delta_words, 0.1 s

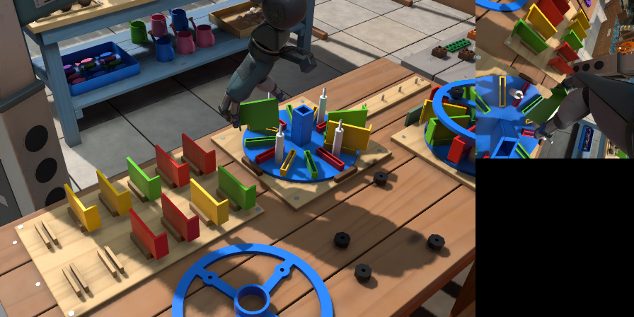R 41 570 846, 28 88 39, -89 39 -25, 88, tips 15 -5 125, 21 100 126, 4 97 126. Base. Camera 680, 0 64 77, 100 0 0

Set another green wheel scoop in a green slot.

R left 1 down 15 tipaway 0 close 15t501516502i500486503m500496500
